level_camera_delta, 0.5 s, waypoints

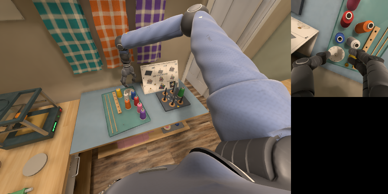R -150 581 715, 1 100 -1, -75 0 -66, 52, tips 0 -38 176, 15 36 178, -15 37 178. Base. Camera 763, 0 73 68, 100 0 0

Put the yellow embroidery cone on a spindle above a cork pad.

R377536502501508501501t500500500i500500500m500500500 B500500500
